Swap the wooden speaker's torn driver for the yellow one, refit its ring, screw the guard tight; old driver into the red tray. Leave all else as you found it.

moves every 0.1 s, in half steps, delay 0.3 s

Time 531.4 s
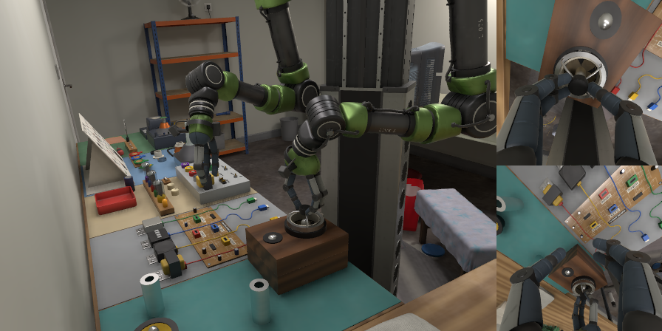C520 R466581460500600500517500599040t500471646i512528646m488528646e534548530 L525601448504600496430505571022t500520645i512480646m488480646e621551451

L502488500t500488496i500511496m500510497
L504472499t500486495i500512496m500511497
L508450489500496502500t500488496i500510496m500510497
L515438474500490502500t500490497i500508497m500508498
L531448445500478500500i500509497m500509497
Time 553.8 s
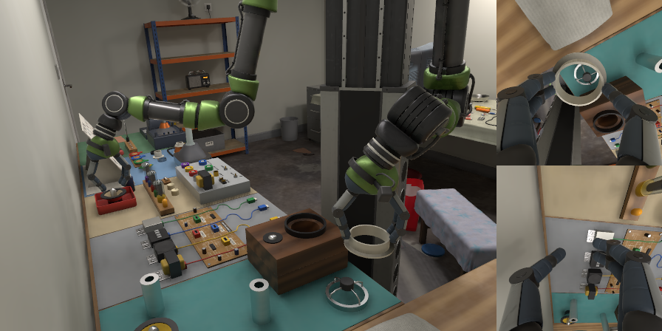C520 R389599496503600503578496562040t500471645i512528646m488528646e487550510 L549592400500600500401500512067t500542645i512458647m488458647e615550468

R566500372498470498500
R566500372498470498500
R568500373500468500500
R568500373500468500500
R568500373498470500500
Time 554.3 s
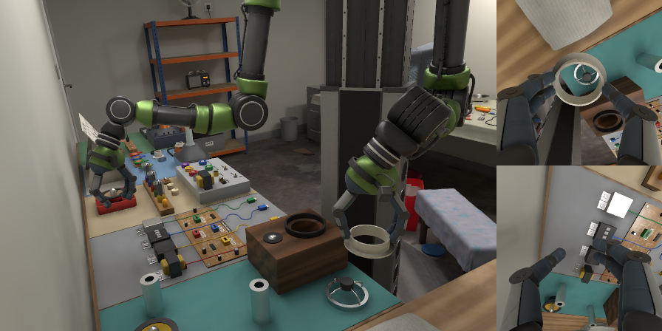C520 R402599469503600504563496577040t500471645i512528646m488528646e494552506 L549592400500600500401500512067t500542645i512458647m488458647e615550468

R566500372498470500500
R566500372498470500500
R566500372498470500500
R566500372498470500500
R566500372498470500500
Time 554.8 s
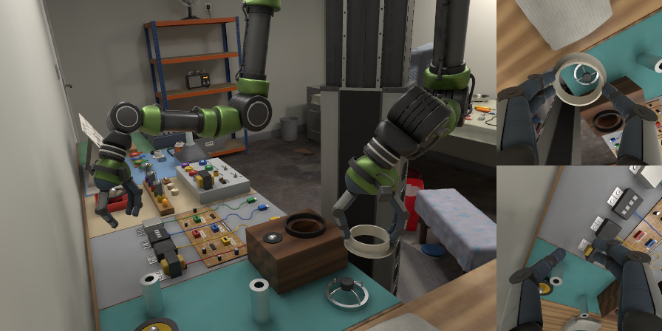C520 R414599445502600504546495588040t500471645i512528646m488528646e496552502 L549592400500600500401500512067t500542645i512458647m488458647e615550468

R566500372498470500500
R568500373498470500500
R568500373498470500500
R566500372500468500500
R566504374500470500500
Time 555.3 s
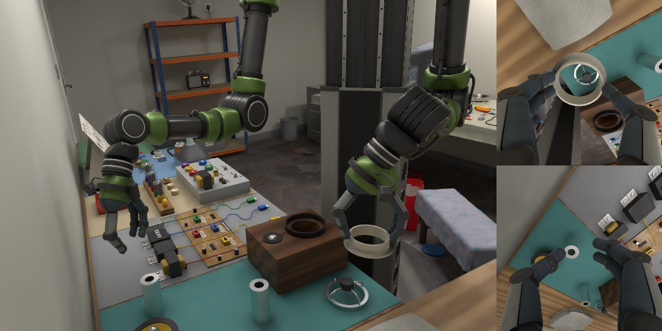C520 R428599415501600505524495597040t500471645i512528646m488528646e493550493 L549592400500600500401500512067t500542645i512458647m488458647e615550468

R562522384498472500500
R555548399498476500500
R538584430498482500500
R522606462
R511602488
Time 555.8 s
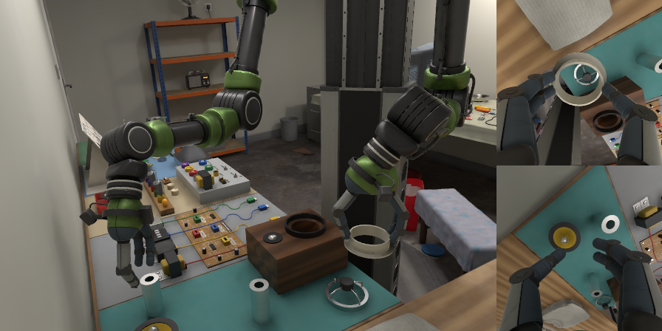C520 R440601389500600505503495600040t500471645i512528646m488528646e489545478 L549592400500600500401500512067t500542645i512458647m488458647e615550469

R504580499
R504546503
R502522502
hold
hold
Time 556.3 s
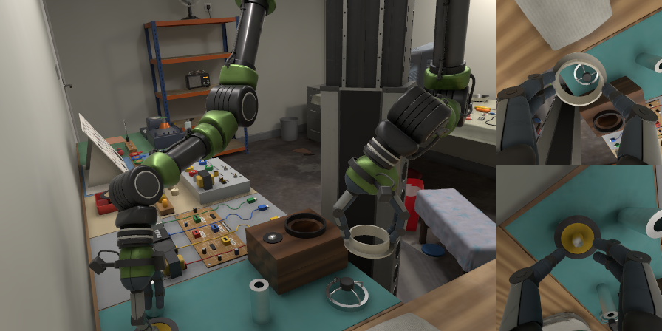C520 R444618382500600505496495600040t500471645i512528646m488528646e486541470 L549592400500600500401500512067t500542645i512458647m488458647e615550469

hold
R502514498t500504500i500497500m500497500
R503528496t500505500i500496500m500496500
R503540496m500496500
R502540498t500505500i500496500m500496500
R502528500t500505500i500496500m500496500
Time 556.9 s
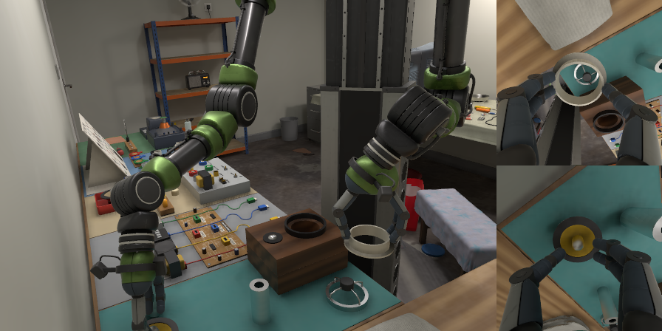C520 R444621382500600504497496600040t500471645i512528646m488528646e486540469 L549592400500600500401500512067t500542645i512458647m488458647e615550469

Ri500496500m500496500
Rt500505500i500496500m500496500
Rt500504500i500496500m500496500
Rt500504500i500496500m500496500
Rt500504500i500496500m500496500
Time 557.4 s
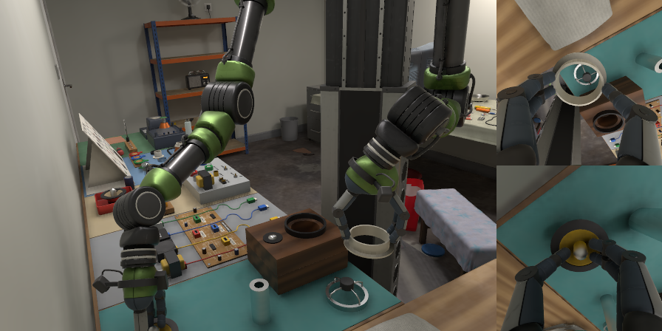C520 R443628381500600504497496600026t500479645i512522646m488522646e484538466 L549592400500600500401500512067t500542645i512458647m488458647e615550469

Rt500505500i500496500m500496500
Rt500499500i500496500m500496500
Ri500496500m500501500
Rt500505498i500498499m500498499
Rt500514495i500494497m500493497
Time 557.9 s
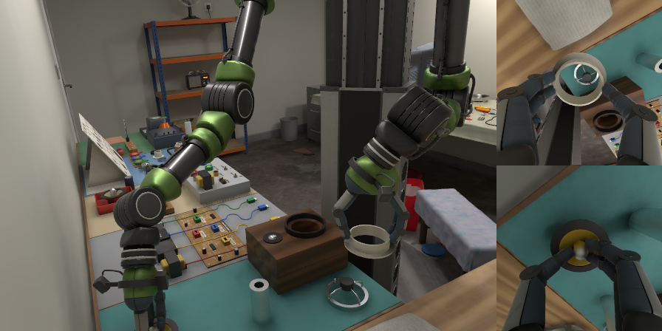C520 R443628381500600504497496600015t500484646i512516646m488516646e484538466 L549592400500600500401500512067t500542645i512458647m488458647e615550469

Rt500517494i500492497m500490497
Rt500514495i500492497
Ri500491497m500490497
Rm500489496
Rt500512495
hold
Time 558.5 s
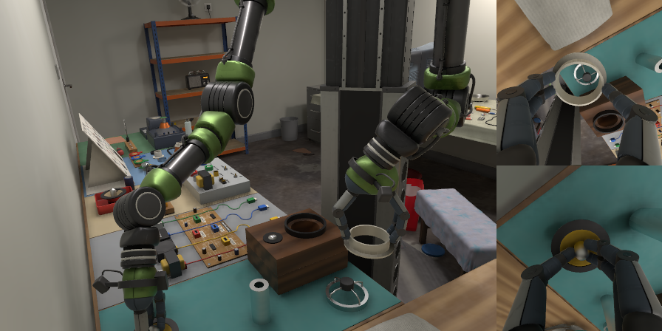C520 R443628381500600504497496600012t500486645i512515646m488516646e484538466 L549592400500600500401500512067t500542645i512458647m488458647e615550469

R502498502t500513494i500490496m500489496
R502484502t500514494m500488496
R502462502
R502424500t500515494i500489496m500487495
R504392499t500516492i500487495m500485494
R504368501t500517492
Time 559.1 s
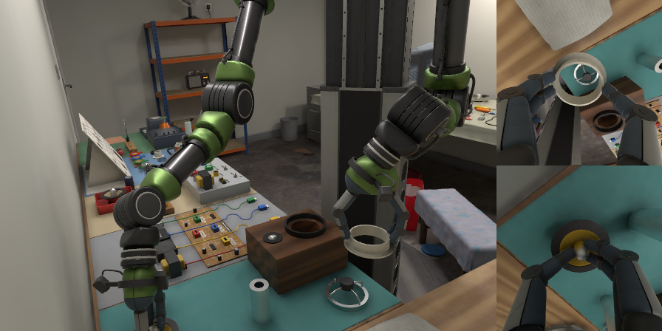C520 R443628382500600504497496600012t500486645i512515646m488516646e484538466 L549593400500600500401500512067t500542645i512458647m488458647e615550469

R509362504500498500500
R527374520500492500500
R548394538498482500500
R575432562498472500500
R595462578496466499500
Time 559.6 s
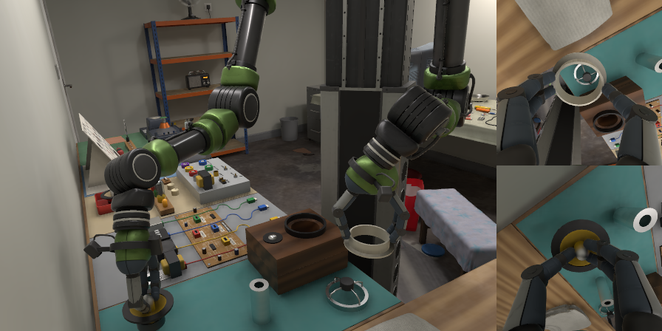C520 R444607382500600504496496600011t500487644i512515646m488516646e487542472 L549592400500600500401500512067t500542645i512458647m488458647e615550469

R609486589496462499500
R612496592496460497500
R612500592496460497500
R610502591496458497500
R612502592496458497500
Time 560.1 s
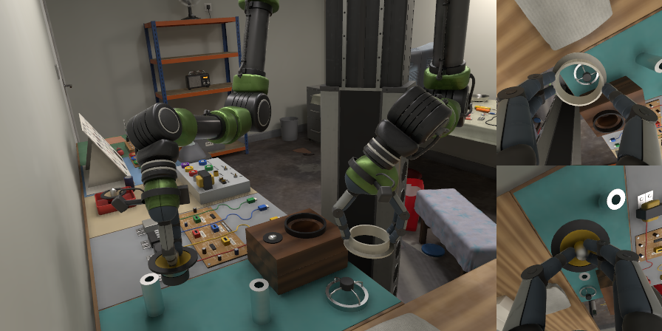C520 R458593393499600501478499598011t500487644i512515646m488516646e496549485 L549592400500600500401500512067t500542645i512458647m488458647e615550469

R612500592496458497500
R613500590497460495500
R610500591497460495500
R610500591497460495500t500516493m500484493
R612500592497460495500
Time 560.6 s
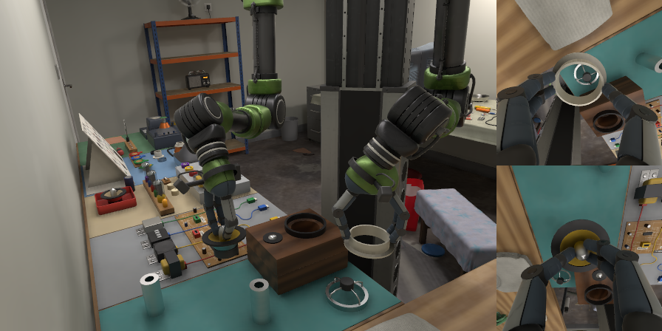C520 R481593412500600498451502587011t500487644i512515646m488516646e508553506 L549592400500600500401500512067t500542645i512458647m488458647e615550468

R610500591495460495500
R610502591497460495500
R609502589497460495500
R605508586499462496500
R588530570499468496500
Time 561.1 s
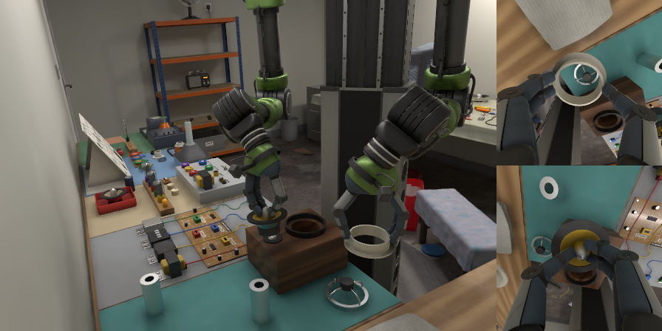C520 R504593431504600496428506569011t500487645i512515646m488516646e515552527 L549592400500600500401500512067t500542645i512458647m488458647e615550468

R565554552499478496500
R537566530
R518560514500494498500
R507540504
hold
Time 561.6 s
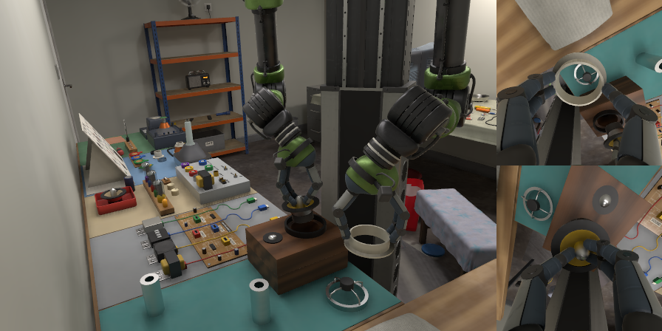C520 R524597447507600495413509549011t500487645i512515646m488516646e513547544 L549592400500600500401500512067t500542645i512458647m488458647e615550468

hold
R502500500 Lt500486499i500513498m500513498
hold
hold
hold
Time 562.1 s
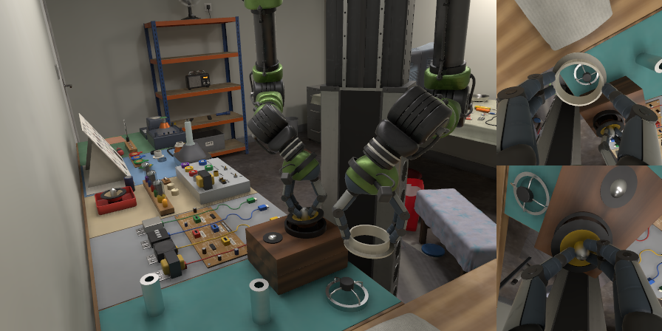C520 R526605448508600496412509547011t500487645i512515646m488516646e512547545 L549592400500600500401500512067t500542645i512458647m488458647e615550468

hold
hold
R502502500
hold
Rt500515493i500486494
R504500501
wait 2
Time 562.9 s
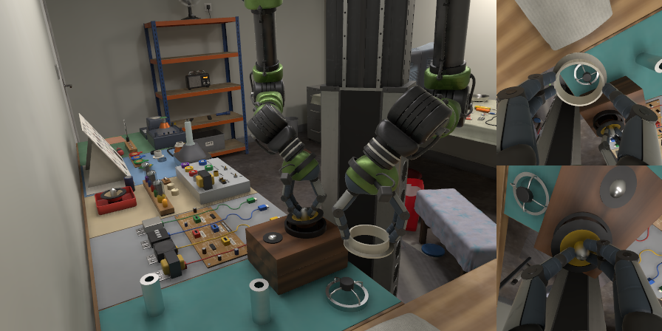C520 R525605448508600496412510547011t500487645i512515646m488516646e512547545 L549592400500600500401500512067t500543646i512459646m488459646e615550468

R506506499502500502500
R507514497501500504500
R507518497
R504516499
R502510502
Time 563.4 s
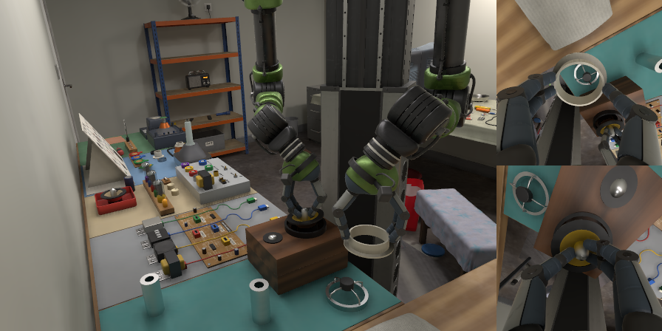C520 R526605448508600496412509547011t500486645i512514646m488515646e512547545 L549592400500600500401500512067t500543646i512459646m488459646e615550468

R497506504500500502500
R499506504501500504500
R502508502503500507500
R504510499506500511500
R507514497509500516500
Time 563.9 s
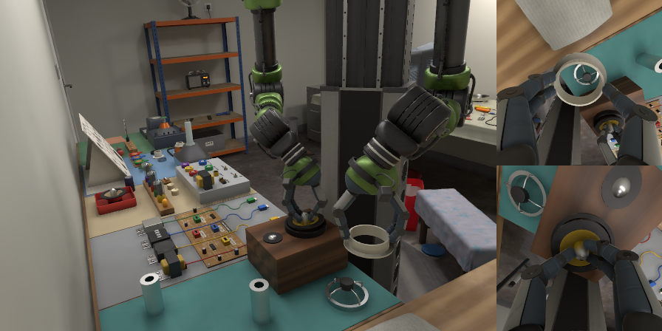C520 R526608448506600496412507547011t500486645i512514646m488515646e511547544 L549592400500600500401500512067t500543646i512459646m488459646e615550468

R509518498509500518500
R511520498507500516500
R509516498504500511500
hold
hold
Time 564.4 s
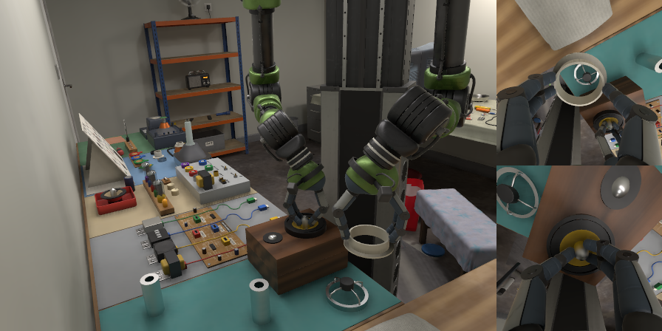C520 R526611448497600501412497547011t500486645i512514646m488515646e508548542 L549592400500600500401500512067t500543646i512459646m488459646e615550468

hold
hold
R504500501t500508498i500493498m500492497
Rt500499500i500499500m500499500
Rt500498500i500501500m500501500
Rt500497500i500503500m500502500
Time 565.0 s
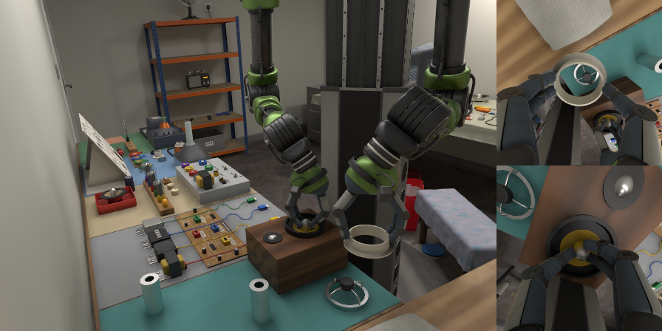C520 R526613447494600503412493547011t500486645i512514646m488515646e507548540 L549592400500600500401500512067t500543646i512459646m488459646e615550468

Rt500497499i500504499m500503499
R504498501t500495500i500505500m500505500
R502484500t500495500i500505500m500505500
R502462502t500496501m500503501
R496430501500504500500i500502500
R487404502500508500500t500498500 L502502502
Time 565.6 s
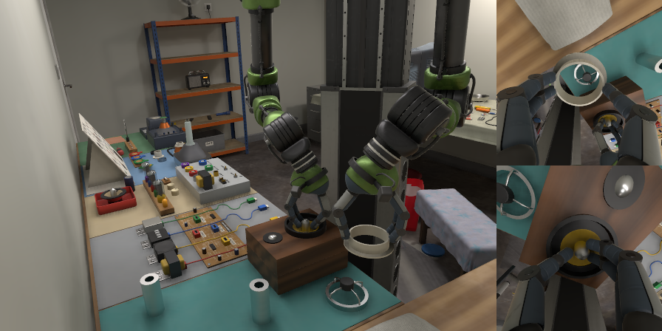C520 R526612447494600502412493547019t500483645i512518646m488519646e507548540 L549592400500600500401500512067t500543646i512459646m488459646e615550468

R459404502500518498500t500499500m500499500 L497502514500504502500
R429424506500528498500t500499500 L488502530502512502500
R402456509498540498500 L474500560501524504500
R390480511498546498500 L461500586501534506500
R382496509498550498500 L453500605502542509500
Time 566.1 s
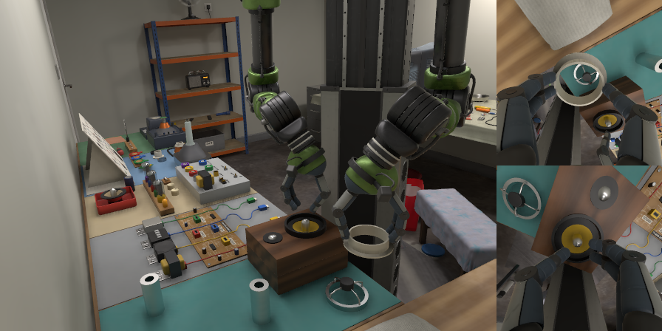C520 R524598447494600502414494550028t500477645i512522646m488523647e508548541 L548593400500600500401500512067t500543646i512459646m488459646e615550468

R380500509498550500500 L447502612504546511500
R380502509498550500500 L447502616504548509500
R378502509498550500500 L445502615504548509500
R380502507496550499500 L444502617506548509500
R384502508496546499500 L447506614506548509500
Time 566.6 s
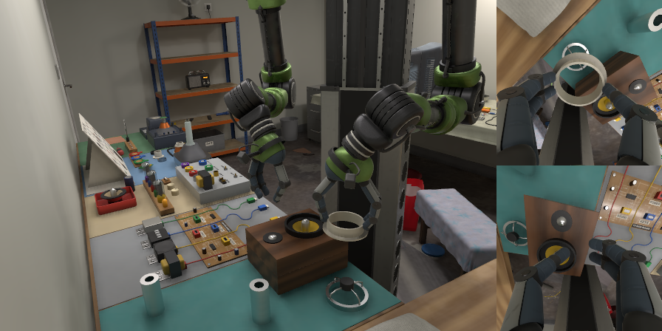C520 R501592450499600502434497575028t500477645i512522646m488522647e521547541 L540592417496600501406496535067t500543646i512459646m488459646e623548468

R405504508498538502500 L451526602507542507500
R429502506498528502500 L461546584507534507500
R461502502500518502500 L475556554505522505500
L488554528
L498536510
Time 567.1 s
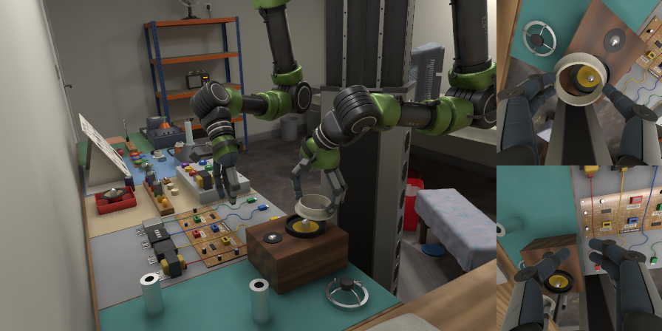C520 R477592451501600500462500593028t500477645i512522646m488522647e529549531 L529593440492600506424490564067t500543646i512459646m488459646e627549458

L502520502
hold
hold
hold
L502510500
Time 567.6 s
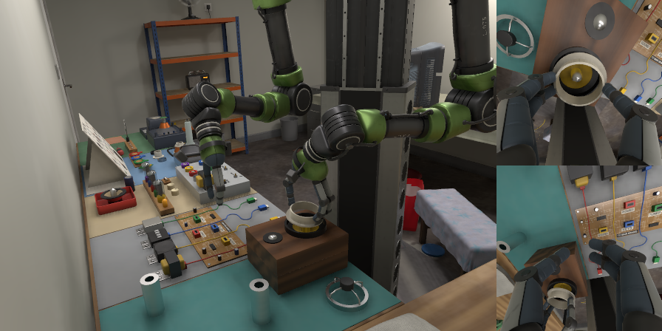C520 R472592452500600500470500595028t500477645i512522646m488522647e528550528 L525602448491599509430487571067t500543646i512459646m488459646e626549456

L502516500
L502520502
L502518500
L504512499
L507508495
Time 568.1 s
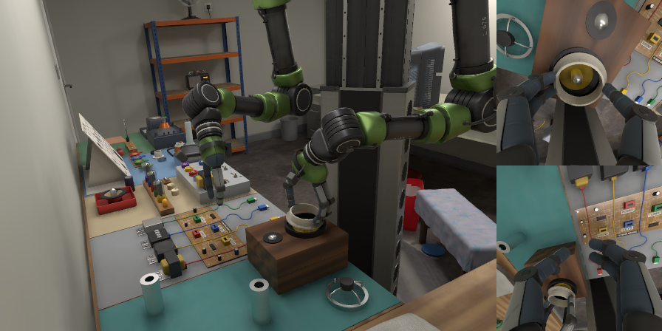C520 R472592452500600500470500595028t500477645i512522646m488522647e528550528 L525604448491599509430487571067t500543646i512459646m488459646e626549456

L507506497498500498500
L504508499497500495500
L502512502491500492500
L499514504486500489500
L496516507484500487500
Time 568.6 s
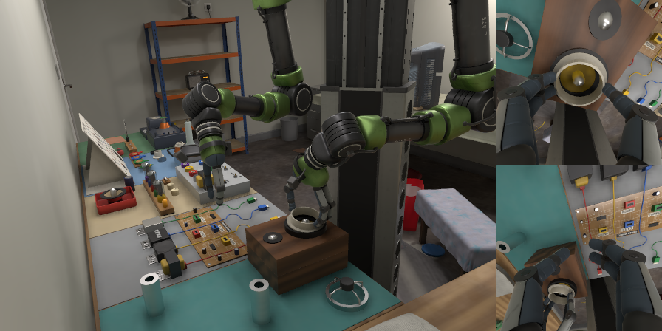C520 R472592452500600500470500595028t500477645i512522646m488522647e528550528 L526606447492599509430488571067t500543646i512459646m488459646e626549456

L496514507486500487500
L497510505
hold
Lt500484498m500511499
hold
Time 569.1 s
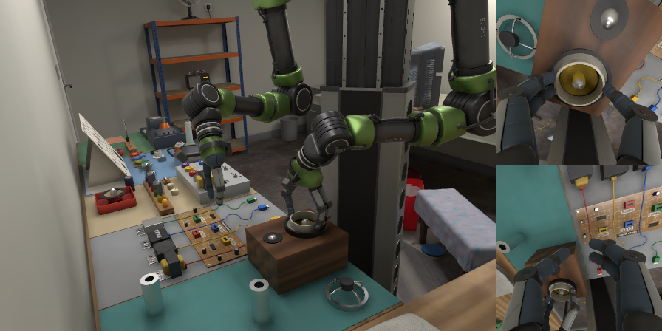C520 R472592452500600500470500595028t500477645i512522646m488522647e528550528 L525608448499600501430499571067t500543646i512459646m488459646e624550452

hold
Lt500492500i500506500m500506500
Lt500501500i500501500m500501500
Lt500502500i500499500m500499500
Lt500503500i500498500m500498500
L504502501t500503500i500496500m500496500
L504498501t500507500i500492500m500493500
L504486501t500506500
L504470499t500504500
L509452487500496500500t500501500i500498500
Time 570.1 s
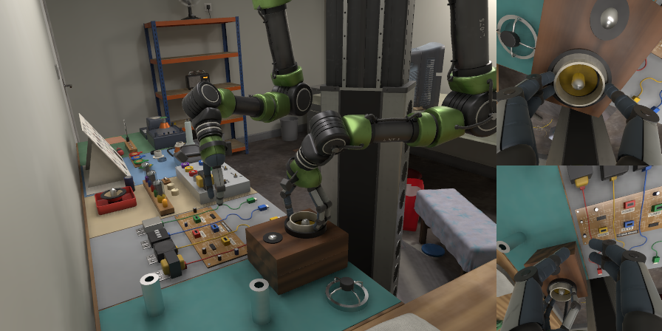C520 R472592452500600500470500595028t500477645i512522646m488522647e528550528 L525609448500600499430501571074t500547646i512456646m488455646e623551452

L516444471500490500500
L532456441498478498500
L547476416498466498500
L557492395497458495500
L561500386497454495500
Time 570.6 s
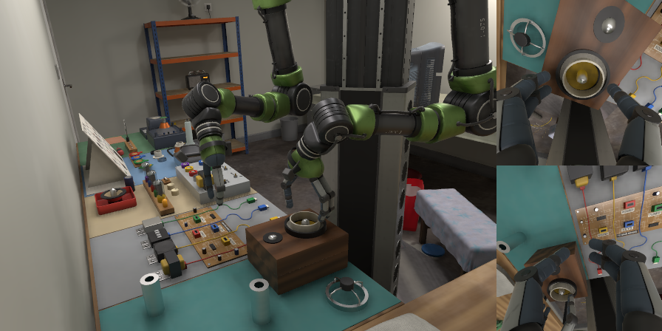C520 R472592452500600500470500595028t500477645i512522646m488522647e528550528 L526601445500600499428501569084t500551646i512450646m488450646e623550453

L562510384497454495500
L559522389497456495500
L548554412497466495500
L535586438498476498500
L519612467
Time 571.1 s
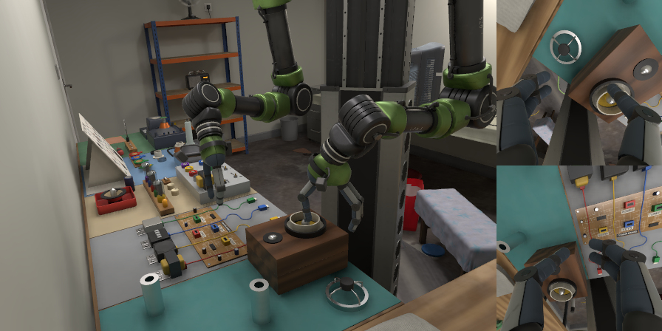C520 R472592452500600500470500595028t500477645i512522646m488522647e528550528 L537599423503600499410503544084t500551646i512450646m488450646e625549462

L511618486498494500500
L505600497
L504574499
L502542500
hold
